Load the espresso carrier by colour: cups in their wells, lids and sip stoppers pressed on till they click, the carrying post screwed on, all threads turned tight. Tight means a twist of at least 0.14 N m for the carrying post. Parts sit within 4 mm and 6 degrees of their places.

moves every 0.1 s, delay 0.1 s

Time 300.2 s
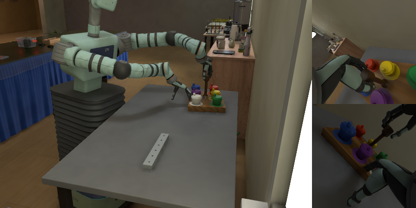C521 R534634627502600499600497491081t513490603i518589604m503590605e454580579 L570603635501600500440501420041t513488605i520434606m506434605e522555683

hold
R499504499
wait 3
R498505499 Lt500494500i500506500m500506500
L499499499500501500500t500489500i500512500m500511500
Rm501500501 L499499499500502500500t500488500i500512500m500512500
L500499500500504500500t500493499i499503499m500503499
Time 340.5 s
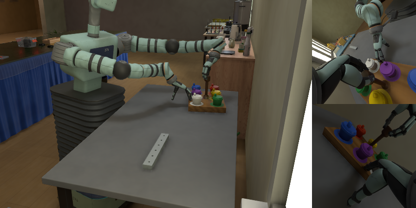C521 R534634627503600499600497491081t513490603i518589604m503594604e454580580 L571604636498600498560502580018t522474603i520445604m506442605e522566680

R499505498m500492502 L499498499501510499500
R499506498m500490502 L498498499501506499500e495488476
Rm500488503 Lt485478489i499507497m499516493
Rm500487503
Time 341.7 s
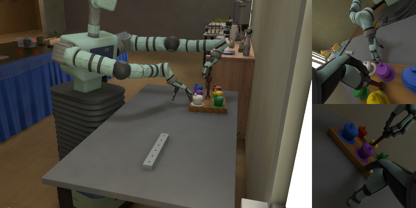C521 R534634627504600499599496490081t513490603i518589604m503594604e454580579 L571604636498600499568502573009t511471602i519455601m506441605e520562670

Ri501500500 Lt501501500i501498501m500499500
Ri500501500m502479502 Lt500501500i501497501m500499500
Rm502481502 Lt499502500i501497501m500498500
Lt499502500i500496500m500498500
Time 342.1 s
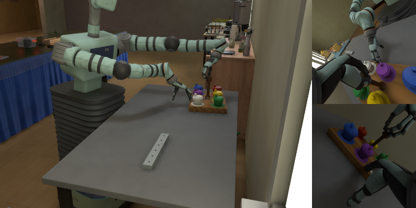C521 R534634626504600499599496490081t513490603i518589604m503587605e454580579 L571604636499600499568502573014t513473603i519453602m507439605e520562670

R496506500 Lt499508501i500493502m500495500
Rm502488503 Lt499510501i500490502m499495500
R497506500m502489503 Lt500509501i501491502m499498500
Rm501491503 Lt500504501i501493502m499501500
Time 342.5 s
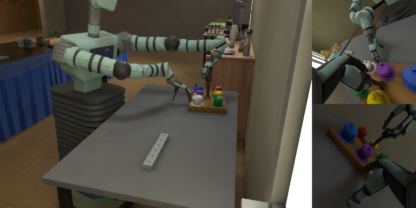C521 R534634626504600499599496490081t513490603i518588605m504583605e454580579 L571604636499600499568502574031t512482604i520443604m506434605e520562670

Rm501492503 Lm499504500
R497506500m501493503 Li500497501
Rm501495503
Rm501496502
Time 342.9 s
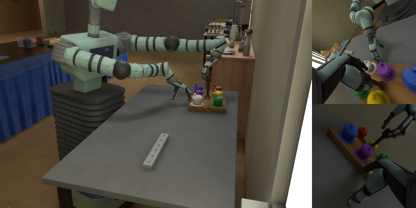C521 R534633627504600499599496490081t513489603i518588605m504584607e454580579 L571604636499600499568501574033t512483604i520438606m505437605e520562670

Rm501497501
R498506499m501498501
Rm501499501
Rm500500501
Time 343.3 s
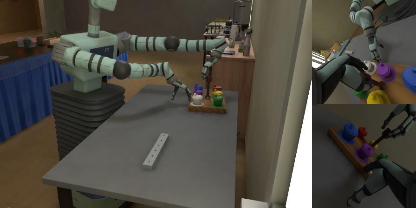C521 R534633627503600499599497490081t513489603i518588605m504584606e454580579 L571604636499600499568502574033t512483604i520438606m505437605e520562670

R497504500m500501501 Lt500504500i500496500m500497500
R498498499m500502501 L497497499m500496500
R498491499m500502501 L497494498
R498485499m500503500 L496488499
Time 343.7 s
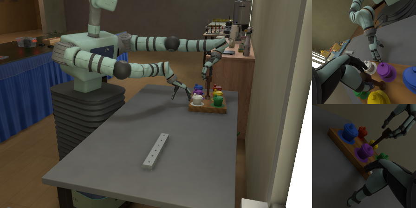C521 R534632627501600499600499490081t513489603i518588605m504587607e455579579 L571603635498600499568502574039t512486604i520434606m505434605e520561670

R496478499m500503499 L494482500
R491469498m499502498 L493481501
R484463497 L493485503e501500507
R476462494 L491492511
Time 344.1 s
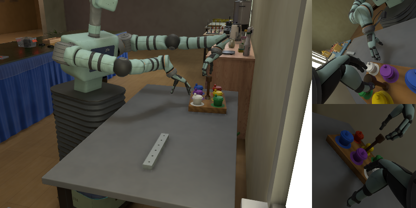C521 R532622626501600500600499491081t513489603i518588605m504589606e455575576 L571597635499600499568502574040t512487604i520434606m505433605e520558670

R469465493e495480473 L487498521501500499500
R463467492 L481500532
R459469491 L478501539
R460477491 L479507536
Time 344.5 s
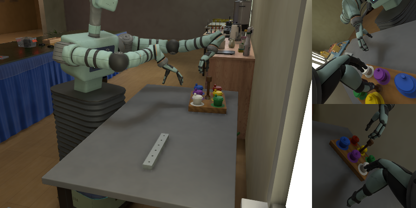C521 R518607623501600500600499491081t513489603i518588605m503589605e453567564 L566596646500600500568499574040t512487604i520434606m505433605e522569691

R465487492 L483514527
R476497493 L490515516
R486503495 L496511508
R493503498 L498506503
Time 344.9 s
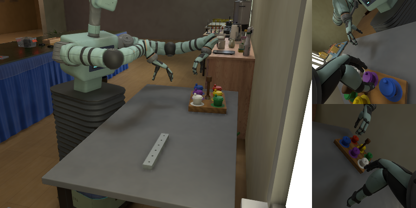C521 R505603620501600500600499491081t513489603i518588605m503589605e449562555 L561602656500600500568500574040t512487604i520434606m505433605e519575707

L498501501
hold
hold
hold
